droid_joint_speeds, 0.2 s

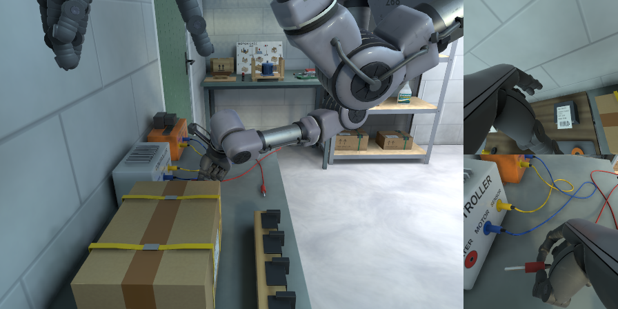R joints 0 -7 87 -37 -82 140, 433 -327 56, 52 -3 -86, -53 -79 -30, 2, tips 13 34 108, 22 56 109, 5 45 62, -12 43 55, -28 40 51. L joints 51 -20 97 -21 -110 -3, 603 156 474, 0 0 -100, -100 0 0, 96, tips 15 12 123, 26 -105 124, 5 -106 125, -16 -106 122, -40 -102 103. Torso joints 583. Base. Camera 640 465 498, -34 -85 -40, -93 38 -2

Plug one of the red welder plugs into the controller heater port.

[0.46, 0.10, -0.60, 0.16, -0.21, 0.57, 1.00, 0.000, 0.019, -0.008, 0.000, -0.015, -0.008, 0.000, 0.000, 0.000, 0.000, 0.000, 0.000, 0.000, 0.000, 0.000, 0.00, 0.00, 0.00, 0.00, 0.00, 0.00, 0.00, 0.000, 0.000, 0.000, 0.000, 0.000, 0.000, 0.000, 0.000, 0.000, 0.000, 0.000, 0.000, 0.000, 0.000, 0.000, 0.000, 0.000, 0.000, 0.00]
